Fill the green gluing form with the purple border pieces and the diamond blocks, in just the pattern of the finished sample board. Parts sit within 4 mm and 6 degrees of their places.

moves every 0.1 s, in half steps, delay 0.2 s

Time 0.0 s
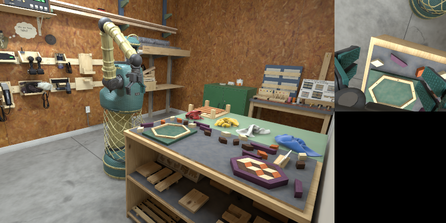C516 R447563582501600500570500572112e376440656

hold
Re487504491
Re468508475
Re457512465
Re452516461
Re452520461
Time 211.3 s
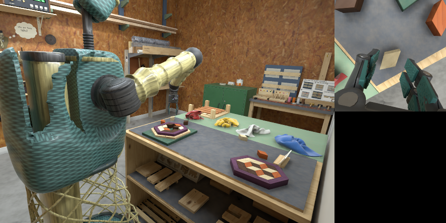C516 R518607632500600500400500504054e536497525

hold
R501500497
R502506499
R502516499
R500526500500500500492
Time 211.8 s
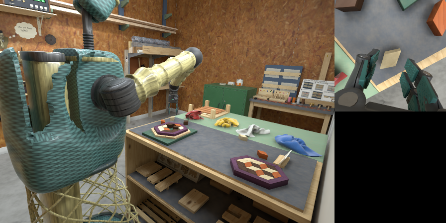C516 R518608631500600500400500504054e536496525

R501532502
R501528502
R500518500e505516502
R499508498
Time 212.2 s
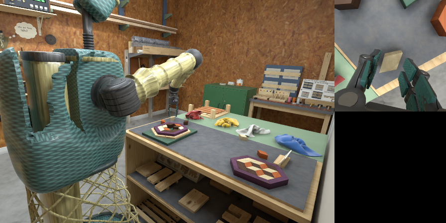C516 R518613632500600500400500505046e536500527

hold
hold
R500500500500500500482
hold
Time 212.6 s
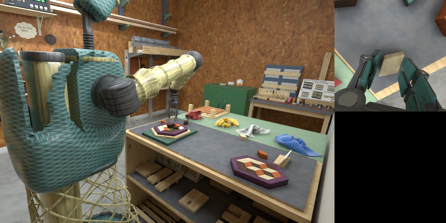C516 R518615631500600500400500504046e536501527

hold
hold
R500496500
R500478500500500500493
R500460500500500500504
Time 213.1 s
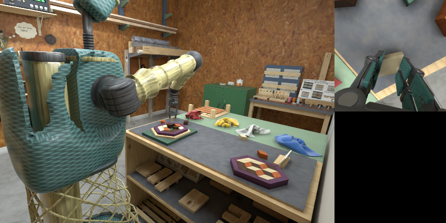C516 R518615631500600500400500504034e536501527

R500446500
R498444501
R498464501
hold
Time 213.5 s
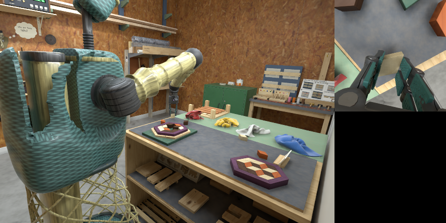C516 R518606631500600500400500504034e536495525

hold
R500500500
hold
hold
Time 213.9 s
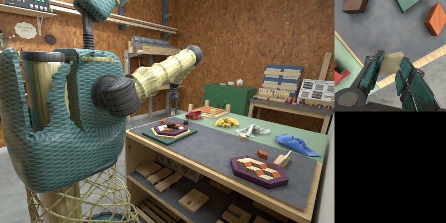C516 R518604632500600500400500504034e536494524

hold
R499500498
hold
hold
hold
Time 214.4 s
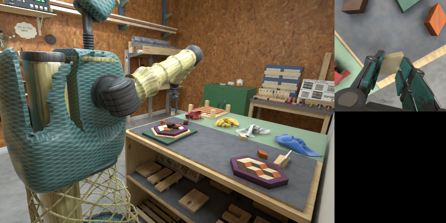C516 R518603631500600500400500504034e536494524

R501488493e509496491
R500478482500498500500
R499476452500494500500
R498480423500490500500
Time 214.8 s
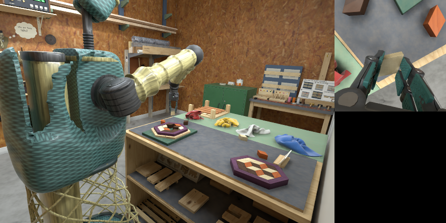C516 R518601630500600500400500504034e537492522

R500486398498484501500e543450428
R499492383498480501500e548454419
R499498374498478501500e548456415
R499498374498478501500e544460417
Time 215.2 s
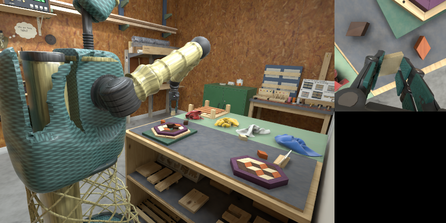C516 R518598609501600501400501493034e545481508

R499500374498478501500e541464416
R500502376498478501500e537470416
R501506386496482502500e531476425
R499508405496488502500e524484440
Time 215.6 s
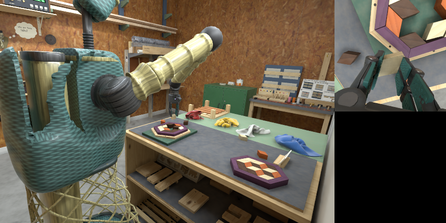C516 R517598582500600501403501477034e554473489

R501512437497492499500e516492464
R499516465
R499510485498498501500
hold
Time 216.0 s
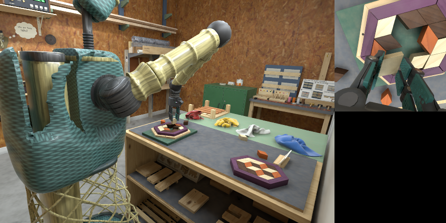C516 R517601567500600500405500470034e558470481

R500500500
hold
hold
hold
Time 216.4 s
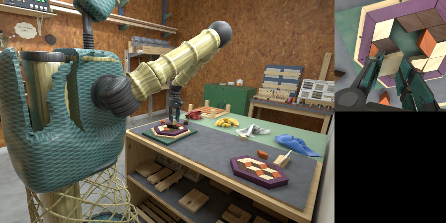C516 R517601567500600500405500470034e558471480

R498500501
R499500503
hold
R500500500
hold
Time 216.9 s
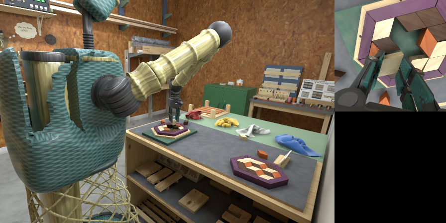C516 R517601567500600500405500470034e558471481

hold
R499504498
R499508498
R499516498
R499520498
R498514501
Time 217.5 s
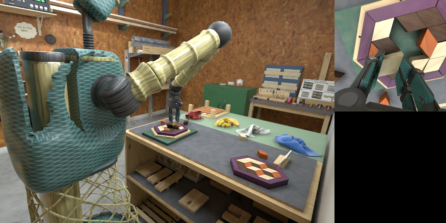C516 R517603567500600500405500470034e558471481

hold
hold
hold
R500510500
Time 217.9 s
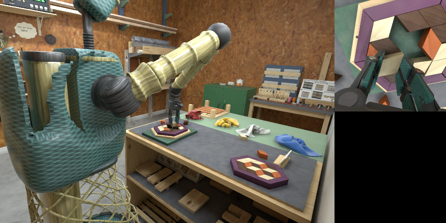C516 R517605567500600500405500470034e558472482

R500520500
R504518503
R505510506e504508503
Re503508501
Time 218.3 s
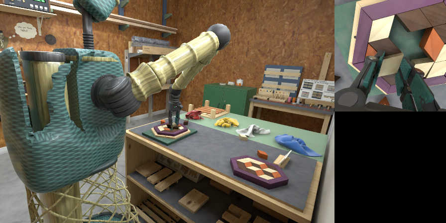C516 R517608567500600500405500470034e558473484

hold
R501502502
R498502501
hold
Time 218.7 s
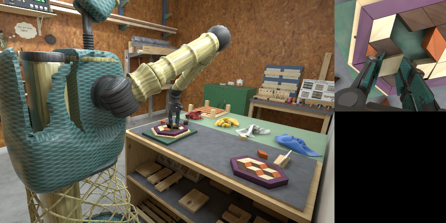C516 R517609567499600500405499470034e558474484

R498502501502500499516
R500500500
R500500500500500500500
hold
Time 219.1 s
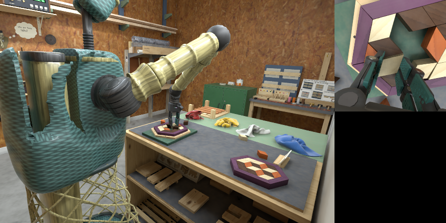C516 R517609567500600500405500470049e558474484

R500498500
R500488500
R500480500
R500484500
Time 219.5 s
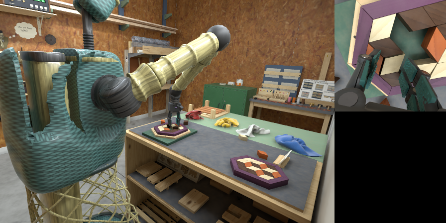C516 R517608567500600500405500470050e558474484

hold
R500500500
hold
R499498498
R506494495
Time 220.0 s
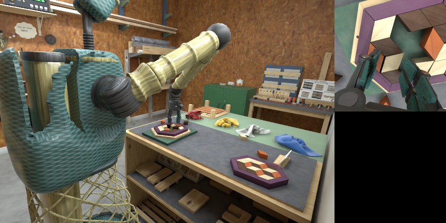C516 R517606567500600500405500470050e558472483

R520490486500502500504e513498476
R545490469500504500500e524500453
R568494452500506500500e531500432
R586496439500506500500e537504416
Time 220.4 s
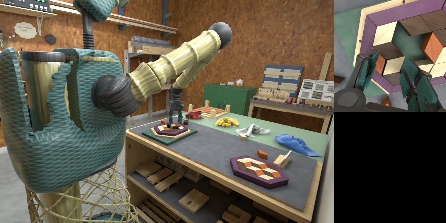C516 R522605564500600500404500471054e560472477

R597498433500508500500e537506407
R604498430500510500500e535508401
R603498428499512498500e530510401
R604500425499512498500e526512401
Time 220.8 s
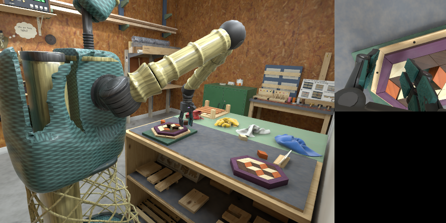C516 R543604549499600501403500477054e568473457

R603500428497512499500e521514405
R605498427498514501500e517516407
R603500428499514498500e515518411
R601498429499514498500e510520415
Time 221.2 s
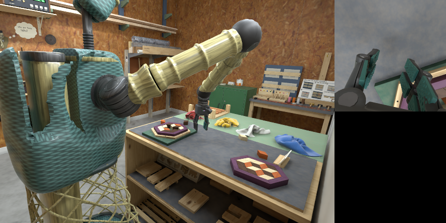C516 R565604533499600500401499487054e573477435

R602498431499514498500e507520417
R603500428499514498500e505522422
R604498430499514498500e503522428
R604498430497514499500e502524435
